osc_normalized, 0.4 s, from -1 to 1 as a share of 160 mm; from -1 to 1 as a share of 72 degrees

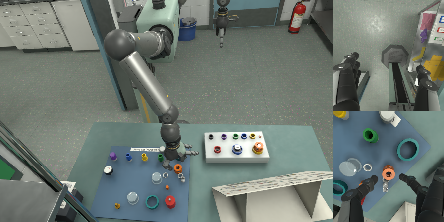R 176 -640 67, 1 2 -100, 72 70 2, 48, tips 0 -34 145, 23 103 129, 0 32 147, -23 101 131. L 381 155 236, 0 0 -100, 0 -100 0, 126, tips 0 76 145, 23 -74 147, 0 -74 147, -23 -74 147. Base. Camera 312 -1157 945, -19 68 -71, 98 14 -12

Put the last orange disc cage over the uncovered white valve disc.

[-0.001, -0.003, -0.011, 0.000, 0.000, 0.000, 0.22, 0.000, 0.000, 0.000, 0.000, 0.000, 0.000, 0.000, 0.000, 0.000, 0.000, 0.000, 0.000, 0.002, -0.001, -0.001, 0.000, 0.000, 0.000, -1.00, 0.000, 0.000, 0.000, 0.000, 0.000, 0.000, 0.000, 0.000, 0.000, 0.000, 0.000, 0.000, 0.000, 0.000, 0.000]
